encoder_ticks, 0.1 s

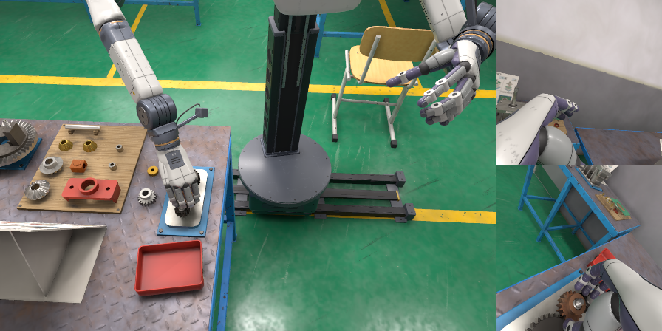R joints 51 77 -87 98 60 -21 21, 490 -410 820, 0 0 -100, 96 29 0, 44, tips 15 17 124, 21 76 125, 4 77 125, -13 77 121, -28 79 109. L joints 42 22 -28 107 -123 48 -132, 603 -5 1184, 9 -89 -44, -93 8 -36, 96, tips 15 12 123, 21 -106 124, 4 -106 125, -13 -107 122, -28 -104 102. Torso joints 753. Base. Camera 1004 -337 1547, -62 10 -78, 15 99 0
2633,2922,1055,3163,2732,1808,2285,44,15,17,124,21,76,125,4,77,125,-13,77,121,-28,79,109,2521,2302,1733,3264,645,2594,548,96,15,12,123,21,-106,124,4,-106,125,-13,-107,122,-28,-104,102,753,0,0,2048

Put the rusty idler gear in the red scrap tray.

2634,2922,1056,3163,2732,1807,2285,41,15,20,124,21,74,125,4,74,125,-13,74,121,-28,77,109,2521,2302,1734,3264,645,2594,548,96,15,12,123,21,-106,124,4,-106,125,-13,-107,122,-28,-104,102,753,0,0,2048
